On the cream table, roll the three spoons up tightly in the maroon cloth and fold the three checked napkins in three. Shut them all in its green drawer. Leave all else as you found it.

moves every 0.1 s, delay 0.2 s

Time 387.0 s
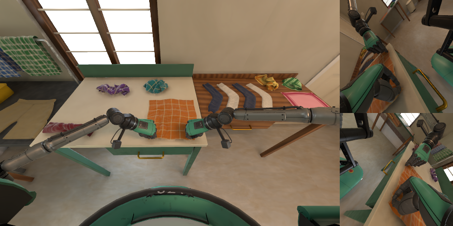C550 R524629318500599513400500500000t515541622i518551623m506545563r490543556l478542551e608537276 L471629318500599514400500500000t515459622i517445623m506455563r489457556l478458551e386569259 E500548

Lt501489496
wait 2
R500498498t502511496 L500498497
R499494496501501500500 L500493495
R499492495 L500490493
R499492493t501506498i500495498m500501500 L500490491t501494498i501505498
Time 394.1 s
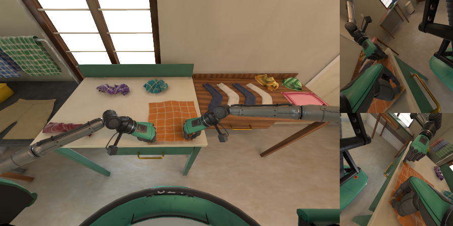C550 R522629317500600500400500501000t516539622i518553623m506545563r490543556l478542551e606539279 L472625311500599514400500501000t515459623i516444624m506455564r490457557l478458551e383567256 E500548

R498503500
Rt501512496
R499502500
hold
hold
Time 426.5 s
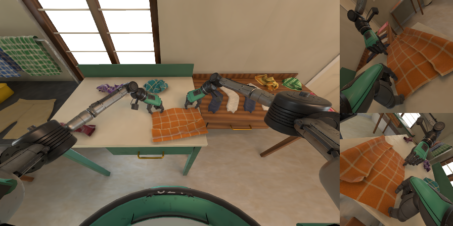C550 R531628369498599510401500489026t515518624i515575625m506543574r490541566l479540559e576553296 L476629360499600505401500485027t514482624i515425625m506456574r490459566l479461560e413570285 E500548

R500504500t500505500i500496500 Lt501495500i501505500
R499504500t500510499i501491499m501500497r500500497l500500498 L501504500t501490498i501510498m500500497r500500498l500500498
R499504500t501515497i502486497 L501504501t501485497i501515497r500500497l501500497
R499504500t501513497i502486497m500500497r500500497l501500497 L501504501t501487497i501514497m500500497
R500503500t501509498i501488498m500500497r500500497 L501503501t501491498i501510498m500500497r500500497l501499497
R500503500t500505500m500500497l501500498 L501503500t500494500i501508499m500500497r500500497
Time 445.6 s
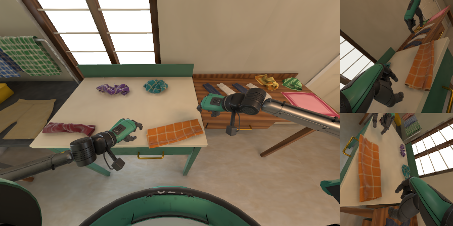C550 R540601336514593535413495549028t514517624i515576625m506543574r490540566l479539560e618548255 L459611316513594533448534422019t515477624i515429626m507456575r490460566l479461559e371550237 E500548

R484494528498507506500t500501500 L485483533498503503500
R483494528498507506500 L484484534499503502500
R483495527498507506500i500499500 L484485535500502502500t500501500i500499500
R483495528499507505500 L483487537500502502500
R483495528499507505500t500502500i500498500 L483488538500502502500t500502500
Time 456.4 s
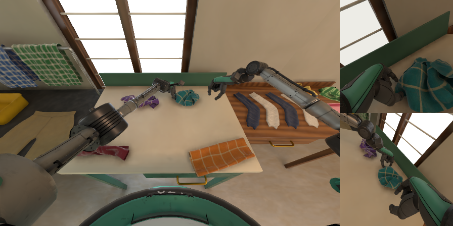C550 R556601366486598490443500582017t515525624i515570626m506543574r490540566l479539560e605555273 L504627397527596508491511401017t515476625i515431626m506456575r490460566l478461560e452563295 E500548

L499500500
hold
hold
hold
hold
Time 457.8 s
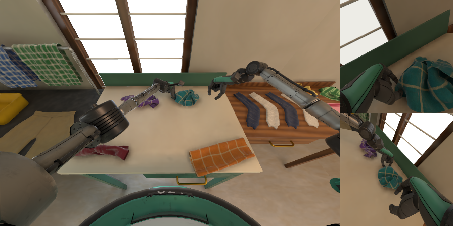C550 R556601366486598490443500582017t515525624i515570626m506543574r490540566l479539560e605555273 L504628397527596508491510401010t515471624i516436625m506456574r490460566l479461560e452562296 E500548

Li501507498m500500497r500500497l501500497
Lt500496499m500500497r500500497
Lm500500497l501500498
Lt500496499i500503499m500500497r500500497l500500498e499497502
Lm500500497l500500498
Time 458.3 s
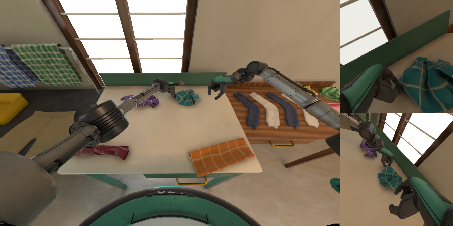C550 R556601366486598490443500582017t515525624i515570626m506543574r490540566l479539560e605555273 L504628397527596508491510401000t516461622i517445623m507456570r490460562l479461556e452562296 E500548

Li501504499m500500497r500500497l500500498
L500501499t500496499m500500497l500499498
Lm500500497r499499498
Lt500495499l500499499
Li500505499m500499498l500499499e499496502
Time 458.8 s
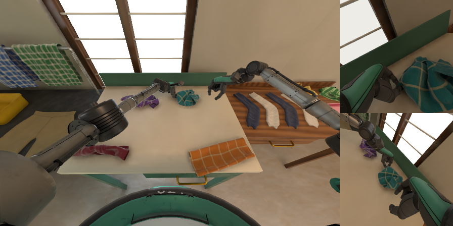C550 R556601366486598490443500582017t515525624i515570626m506543574r490540566l479539560e605555273 L504628397527596508491510401000t516461622i517445623m507456565r491460558l479460553e452561296 E500548

Lr500499499
Lt500495498l500499499
Lt500494498i501506498r500499499
Lt500493498r500498499
hold
hold
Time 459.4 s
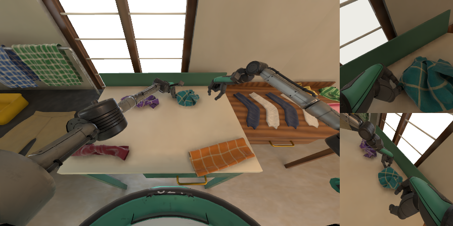C550 R556601366486598490443500582017t515525624i515570626m506543574r490540566l479539560e605555273 L504628397527596508491510401000t516461623i516446624m507455563r490457556l478458551e452560297 E500548

L498491498502500500500
L496482495503500500500i501507498
L495476493504500500500
L495474491504500500500
L496471490505500500500t500492498
L497469489505501500500
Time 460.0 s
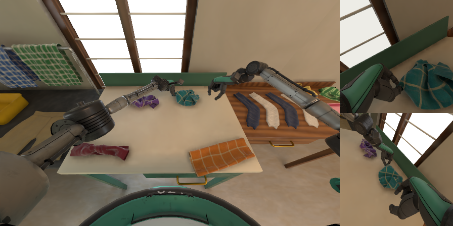C550 R556601366486598490443500582017t515525624i515570626m506543574r490540566l479539560e605555273 L503622396527596511491514401000t516461623i516446624m507455563r490457556l478458551e442562297 E500548

L498467488505501500500i501507497
L498466487505501501500t500492497i501508497
L498464486505501501500e477492499
L497463486505501502500
L497461485505501502500
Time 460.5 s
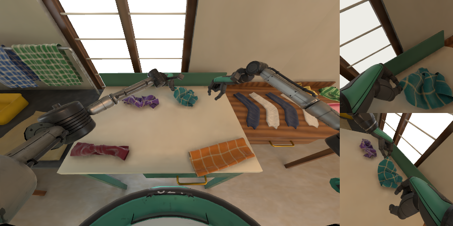C550 R556601366486598490443500582017t515525624i515570626m506543574r490540566l479539560e605555273 L501605390526594521490524403000t516460623i516445624m507455563r490457556l478458551e427562295 E500548

L498459484505501502500
L498459483505501502500
L497459483506501502500
L497458483506501502500e484486499
L497458483506501501500
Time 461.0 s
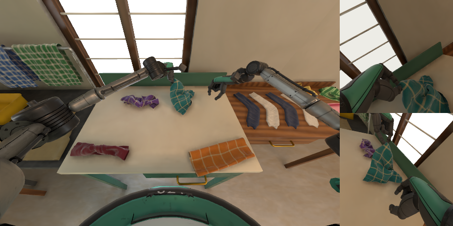C550 R556601366486598490443500582017t515525624i515570626m506543574r490540566l479539560e605555273 L500585382524593529488533406000t516460623i516445624m507455563r490457556l478458551e417557295 E500548

L498458483506501501500
L498459483507500501500
L499458483507500501500
L499459483507500501500e493486501
L500461483507500501500e494485502
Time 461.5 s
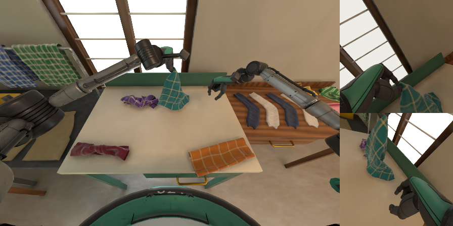C550 R556601366486598490443500582017t515525624i515570626m506543574r490540566l479539560e605555273 L498563374522589540486544411000t516460623i516445624m507455563r490457556l478458551e411552294 E500548

L500463484507500501500
L500464484506500501500
L501465485506500500500
L501467486506500500500
L501470486506500500500
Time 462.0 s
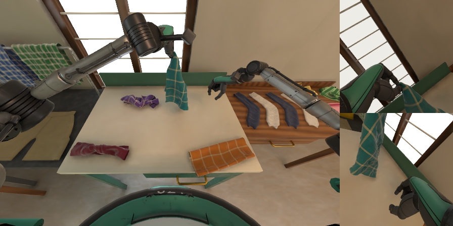C550 R556600366486598490443500582017t515525624i515570626m506543574r490540566l479539560e605555273 L498543366521584551486554417000t516460623i516445624m507455563r490457556l478458551e408545295 E500548

L501472487506500501500
L501474488505500501500e500488502
L501476490505499500500e501488502
L501479491504499500500
L501488494
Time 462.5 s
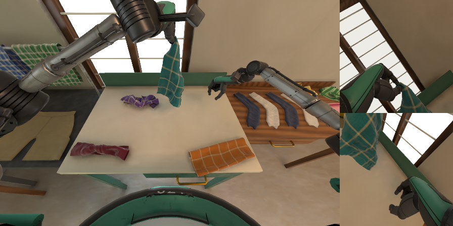C550 R556601366486598490443500582017t515525624i515570626m506543574r490540566l479539560e605555273 L499529360520578559485562423000t516460623i516445624m507455563r490457556l478458551e408540296 E500548

L500495497501500500500
hold
hold
hold
L500500500
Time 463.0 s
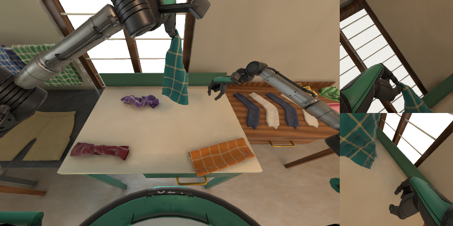C550 R556601366486598490443500582017t515525624i515570626m506543574r490540566l479539560e605555273 L499524358520576562486564425000t516460623i516445624m507455563r490457556l478458551e408538296 E500548

hold
hold
hold
hold
hold
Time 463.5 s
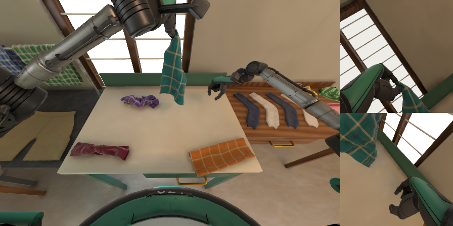C550 R556601366486598490443500582017t515525624i515570626m506543574r490540566l479539560e605555273 L499525358520576562486564425000t516460623i516445624m507455563r490457556l478458551e408538296 E500548

hold
hold
hold
hold
hold
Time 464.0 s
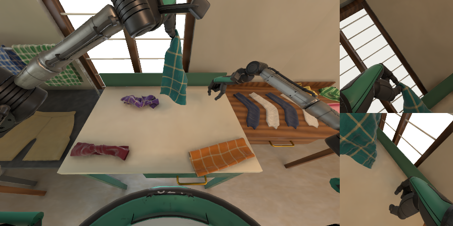C550 R556601366486598490443500582017t515525624i515570626m506543574r490540566l479539560e605555273 L499525358520576562486564425000t516460623i516445624m507455563r490457556l478458551e408538296 E500548

hold
hold
hold
hold
hold
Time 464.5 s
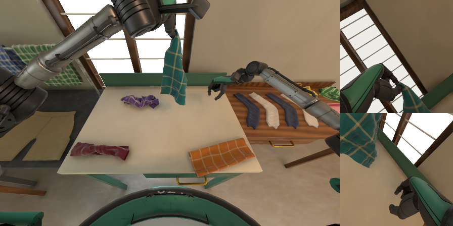C550 R556601366486598490443500582017t515525624i515570626m506543574r490540566l479539560e605555273 L499525358520576562486564425000t516460623i516445624m507455563r490457556l478458551e408538296 E500548

hold
hold
hold
hold
hold
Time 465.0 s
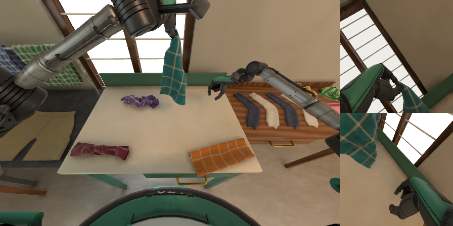C550 R556601366486598490443500582017t515525624i515570626m506543574r490540566l479539560e605555273 L499525358520576562486564425000t516460623i516445624m507455563r490457556l478458551e408538296 E500548

hold
hold
hold
hold
hold
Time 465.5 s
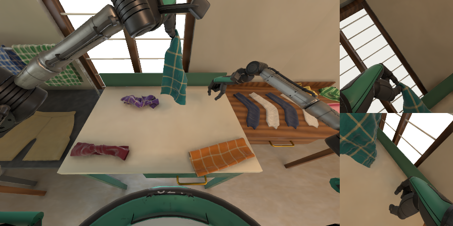C550 R556601366486598490443500582017t515525624i515570626m506543574r490540566l479539560e605555273 L499525358520576562486564425000t516460623i516445624m507455563r490457556l478458551e408538296 E500548

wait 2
B495501500
B483505500
B467509500
B454513500
B448514500
B450513500
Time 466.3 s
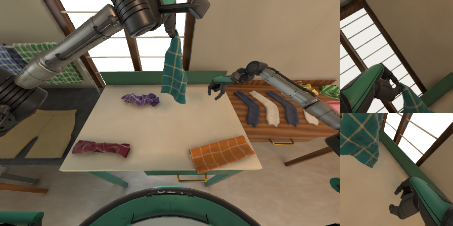C551 R556602365485598489443501582017t515525624i515570626m506543574r490540566l479539560e604555270 L499526358520577561486564424000t516460623i516445624m507455563r490457556l478458551e407538293 E500548

B461510500
B477506500
hold
hold
hold
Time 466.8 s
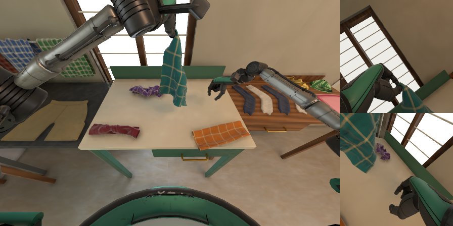C550 R557600367486599491443500582017t515525624i515570626m506543574r490540566l479539560e606555276 L499524358520576562486565425000t516460623i516445624m507455563r490457556l478458551e409538299 E500548

hold
hold
hold
hold
hold
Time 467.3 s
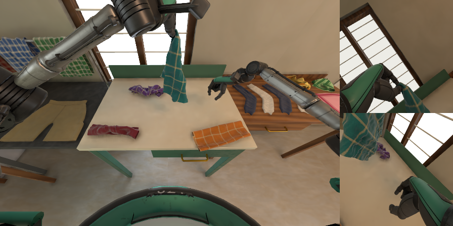C550 R556601366486598490443500582017t515525624i515570626m506543574r490540566l479539560e605555273 L499525358520576561486564425000t516460623i516445624m507455563r490457556l478458551e408538296 E500548

hold
hold
hold
hold
Rt500499500
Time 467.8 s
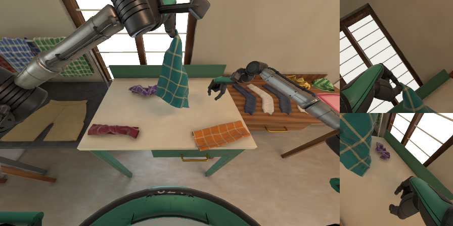C550 R556601366486598490443500582017t515525624i515570626m506543574r490540566l479539560e605555273 L499525358520576561486564425000t516460623i516445624m507455563r490457556l478458551e408538296 E500548

R500499499499502503500 L499500500502503499500
R499498498498503507500 L498500500504506497500
R499497497497504510500 L497500499505509496500
R498497496496505511500 L496500499506510495500
R499497496495506512500 L495500500507511495500
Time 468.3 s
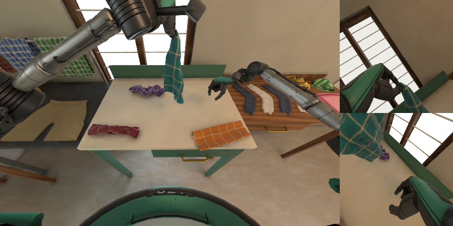C550 R556601365481598489445499584018t515524624i515570626m506543574r490540566l479539560e606556272 L499525358523574563484566427000t516460623i516445624m507455563r490457556l478458551e406539295 E500548

R499497496495506513500t500499500i500501500 L495500500507512495500
R499496496495506514500 L495500500507513494500
R499497495495507515500t500499500 L496500500508514494500
R499497495494507516500t500499500 L495500500509514494500
R498497494494507516500t500499500i500501500 L495500500509514493500
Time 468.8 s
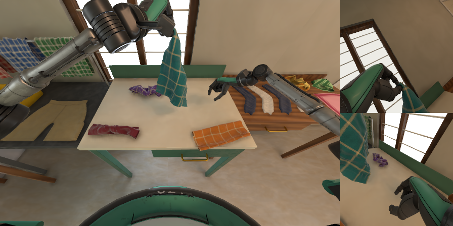C550 R555599363460590485454495589019t515523625i516571626m506543574r490540566l479539560e607558269 L497524358542564564477576439000t516460623i516445624m507455563r490457556l478458551e396545287 E500548

R497496494494508516500t500499500 L495500501509515493500
R498497494494508516500t500498500i499501500 L495501501509516493500
R498497495494508517500t500499500 L495500501509516493500
R498498494494507517500t500499500i500501500 L495501501508515493500
R498497494495507516500t500499500i500501500 L496500501508514493500
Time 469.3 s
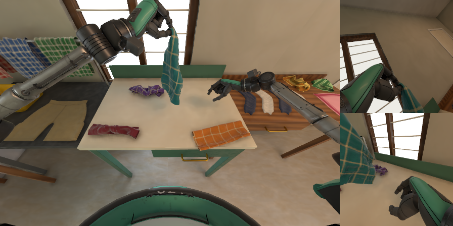C550 R553596361437576483467493594020t515522624i516572626m506544574r490540566l479539560e608561264 L496524358562551560473586456000t516460623i516445624m507455563r490457556l478458551e389549279 E500548

R498497494495507515500i500502500e503505488 L496500501508514494500
R498498495495507514500t500499500i500501500e503505489 L496500501508514494500
R497498495495506514500t500499500i500501500e501506490 L496500501508513494500
R497499495495506513500 L497502501507512495500
R498497495496505512500t500499500 L497500501506510496500
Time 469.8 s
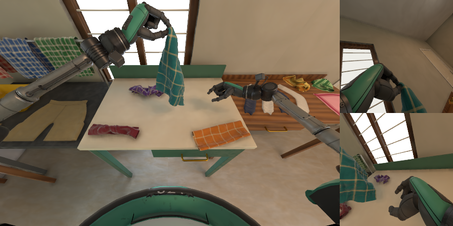C550 R551594358415551487482495598023t515521624i515574626m506544574r490540566l479539560e609565258 L494524359582533547475594478000t516460623i516445624m507455563r490457556l478458551e388549277 E500548

R498499495497504510500 L498500501505509496500
R498498496497504509500 L499499500505508496500
L499500500
R500500499499501502500 L499500500501502499500
hold
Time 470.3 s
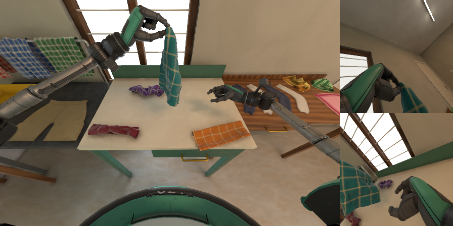C550 R549593356406533492491499600024t515520624i515574626m506544574r490540566l479539560e609568254 L493524359591522534480598492000t516460623i516445624m507455563r490457556l478458551e391550280 E500548

R499500500
hold
hold
hold
hold
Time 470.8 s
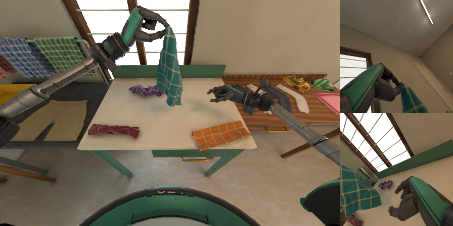C550 R549592356405531493492500600024t515520624i515574626m506544574r490540566l479539560e609568253 L493524359592521533481598493000t516460623i516445624m507455563r490457556l478458551e391550281 E500548

hold
hold
hold
L501499499
hold
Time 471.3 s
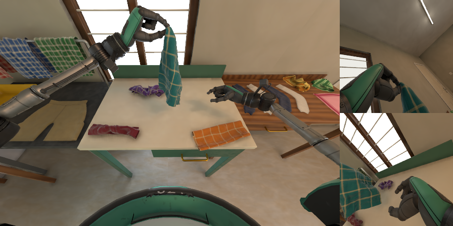C550 R549592356405531493492500600024t515520624i515574626m506544574r490540566l479539560e609568253 L493524359592521533481598493000t516460623i516445624m507455563r490457556l478458551e391550281 E500548

hold
hold
hold
hold
hold
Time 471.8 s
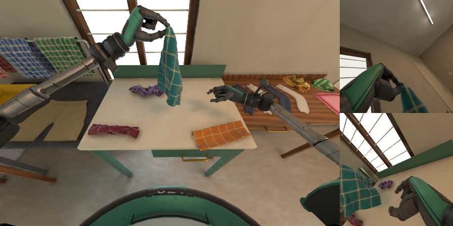C550 R549592356405531493492500600024t515520624i515574626m506544574r490540566l479539560e609568253 L493524358592521533481598493000t516460623i516445624m507455563r490457556l478458551e391550281 E500548

hold
hold
hold
hold
hold
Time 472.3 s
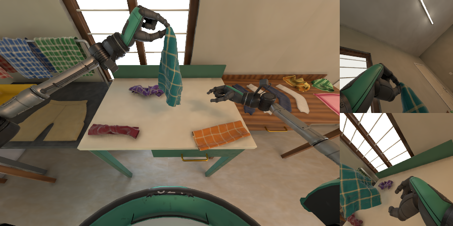C550 R549592356405531493492500600024t515520624i515574626m506544574r490540566l479539560e609568253 L493524358592521533481598493000t516460623i516445624m507455563r490457556l478458551e391550281 E500548

hold
hold
hold
hold
hold
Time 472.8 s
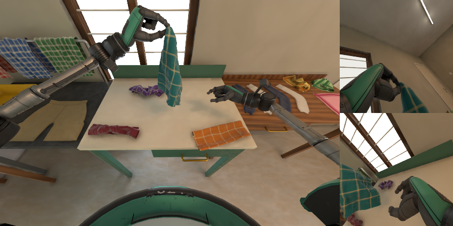C550 R549592356405531493492500600024t515520624i515574626m506544574r490540566l479539560e609568253 L493524358592521533481598493000t516460623i516445624m507455563r490457556l478458551e391550281 E500548

hold
hold
hold
hold
hold
hold
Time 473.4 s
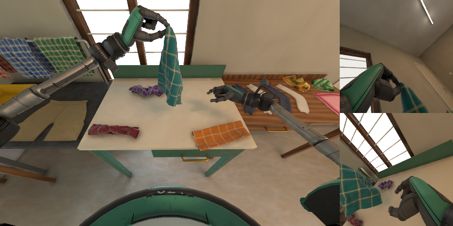C550 R549592356405531493492500600024t515520624i515574626m506544574r490540566l479539560e609568253 L493524358592521533481598493000t516460623i516445624m507455563r490457556l478458551e391550281 E500548

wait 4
R500499497500504502500 L500497500
R499500493499508504500 L500493500
R498500490499511505500 L500490499
R497500490499513505500 L500489499
R497499490500514505500 L499489499
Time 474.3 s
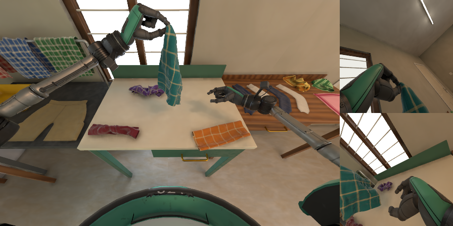C550 R549592355404529497497500600024t515520624i515574626m506544574r490540566l479539560e610568250 L493523358592521533481598493000t516460623i516445624m507455563r490457556l478458551e391550281 E500548

R495500490500515506500 L499489500
R493500490501516506500 L500488500
R491499490501517506500 L500487500
R490498490502517506500 L500487500
R488498490502518506500 L500487500
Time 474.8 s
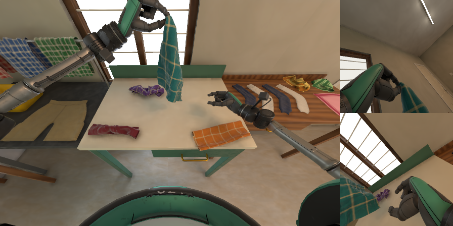C550 R546592351405519524525502597024t515520624i515574626m506544574r490540566l479539560e612569238 L493516358592521533480598493000t516460623i516445624m507455563r490457556l478458551e391547282 E500548

R487498490503518506500 L500487500
R486498491504519505500 L500487499
R485498492504519505500 L499487499
R483497493504519505500 L499488499
R482496494504519504500e461531486 L499489500
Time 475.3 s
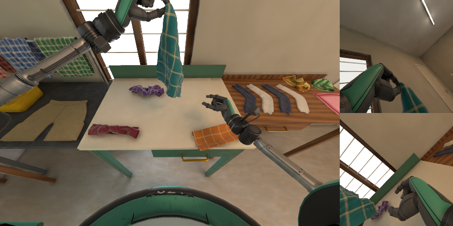C550 R541591347416508554554501584024t515520624i515574626m506544574r490540566l479539560e606578227 L493510358592521533481598493000t516460623i516445624m507455563r490457556l478458551e391544283 E500548

R482496495505519503500e455530488 L500489500
R482495496505518503500e450528489 L500490501
R480495497505518503500 L500489500
R478494498506517502500 L500491500
R476492499507516501500 L500491499
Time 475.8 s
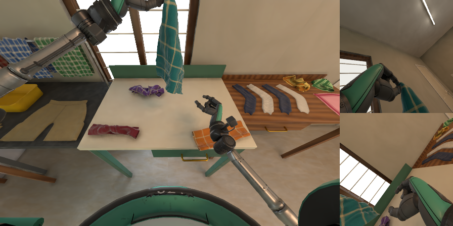C550 R534589346436499577577500564024t515520624i515574626m506544574r490540566l479539560e585593220 L493505358592521533481598493000t516460623i516445624m507455563r490457556l478458551e391541283 E500548

R475491501507515500500e463511512 L500492500
R475491501507514500500e474508520 L500493500
R477490502508513499500e481506525 L501494500
R478491502507512499500e483504526 L501495500
R480492502506510499500e486502527 L500495500
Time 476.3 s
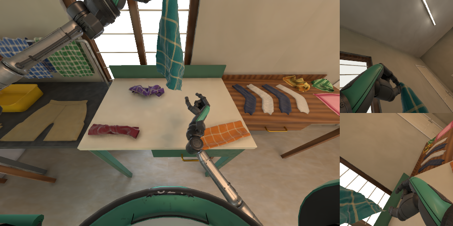C550 R523585346460489591592495540024t515520624i515574626m506544574r490540566l479539560e563601223 L493501358592521533481598493000t516460623i516445624m507455563r490457556l478458551e391538284 E500548

R482493501505509499500e488500525 L499495500
R489495501e493500516
R496498501502502500500
R500500500
hold
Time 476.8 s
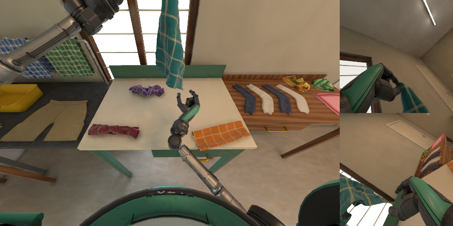C550 R515581347476481595597491523024t515520624i515574626m506544574r490540566l479539560e556602235 L493499358592521533481598493000t516460623i516445624m507455563r490457556l478458551e391537284 E500548

hold
hold
hold
hold
hold
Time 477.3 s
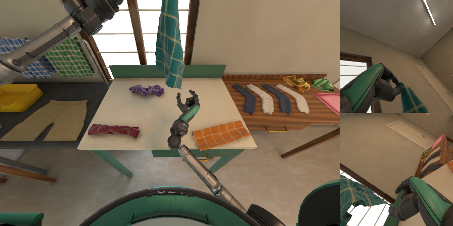C550 R515581347476480595597491523024t515520624i515574626m506544574r490540566l479539560e556602235 L493498358592521533481598493000t516460623i516445624m507455563r490457556l478458551e391537284 E500548

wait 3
Rt501501500i500499500
R499499503
R497498507t500501500e501499511
R496498511t500505499i500495499m500500499r500500499l500500499e502498516
R495498512t500502500i500497500m500500499e501498518
R495498512t500503500i500497500e500498517
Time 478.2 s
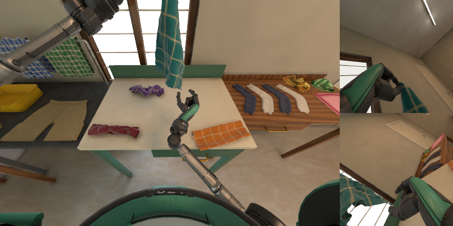C550 R514580348476480595597491523023t515520624i515573626m506544574r490540566l479539560e556602237 L493498358592521533481598493000t516460623i516445624m507455563r490457556l478458551e391537284 E500548

R495497512t500506499i500494499m500500498r500500498l500500499e499498516
R496497511t499500500i500499500m500500501r500500501l500500501e497498513
R496498509t500504499i500495499m500500501r500501500l501500500
R498499505t500498501i500502501r500500501l500500501
hold
